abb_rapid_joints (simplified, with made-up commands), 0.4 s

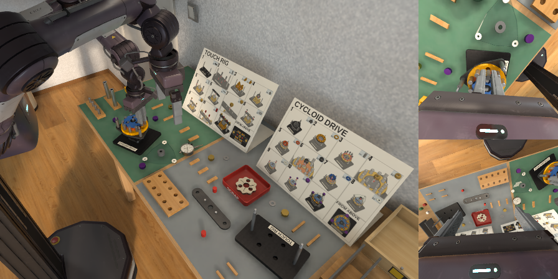R joints -31 146 46 95 -83 45 135, 485 -243 399, 0 0 -100, 0 100 0, 110. L joints 104 22 -116 99 -67 10 -70, 467 76 131, 0 0 -100, -83 -56 0, 10. Torso joints 782. Base. Camera 297 -854 869, 33 65 -68, 89 -45 0
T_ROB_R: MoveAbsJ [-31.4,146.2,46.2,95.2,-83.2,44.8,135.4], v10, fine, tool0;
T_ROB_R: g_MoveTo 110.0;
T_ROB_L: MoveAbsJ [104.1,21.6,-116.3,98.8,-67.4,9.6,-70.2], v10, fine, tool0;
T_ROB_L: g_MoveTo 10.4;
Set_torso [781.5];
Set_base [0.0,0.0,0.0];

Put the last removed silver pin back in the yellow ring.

T_ROB_L: MoveAbsJ [101.7,20.9,-117.4,97.6,-65.7,7.6,-70.6], v60, fine, tool0;
T_ROB_L: g_MoveTo 0.4;
Set_base [-0.2,0.0,0.0];
